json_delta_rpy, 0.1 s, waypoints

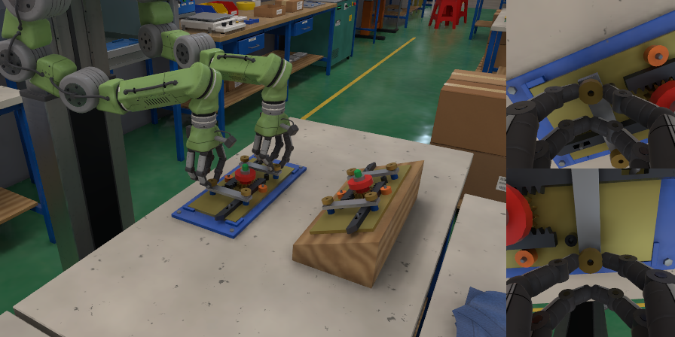R 453 -84 57, 0 0 -100, -4 -100 0, 18, tips 18 -17 146, 18 17 146, -18 5 142, -18 -5 142. L 554 82 57, 0 0 -100, -40 -92 0, 18, tips 19 17 146, 18 -17 146, -18 -5 143, -18 6 142. Base. Camera 1057 -898 598, -44 77 -45, 87 50 0

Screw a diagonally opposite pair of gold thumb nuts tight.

{"right": {"position": {"x": 8.5, "y": 14.3, "z": 0.5}, "rotation": {"roll": -0.3, "pitch": -0.4, "yaw": -54.9}, "grip": 0.03, "thumb": {"thumb_x": 0.2, "thumb_y": 22.8, "thumb_z": -11.0}, "index": {"index_x": 0.0, "index_y": -31.7, "index_z": -16.4}, "middle": {"middle_x": 0.0, "middle_y": -19.0, "middle_z": -10.0}, "ring": {"ring_x": 0.0, "ring_y": 19.7, "ring_z": -11.1}}, "left": {"position": {"x": 12.8, "y": 10.5, "z": 0.1}, "rotation": {"roll": -0.1, "pitch": 0.1, "yaw": -55.4}, "grip": 0.03, "thumb": {"thumb_x": 0.0, "thumb_y": -17.0, "thumb_z": -7.0}, "index": {"index_x": 0.0, "index_y": 23.9, "index_z": -11.0}, "middle": {"middle_x": 0.0, "middle_y": 12.0, "middle_z": -6.0}, "ring": {"ring_x": 0.0, "ring_y": -13.0, "ring_z": -6.0}}, "base": {"forward": 0.1, "left": 0.2, "turn_left": 0.0}}
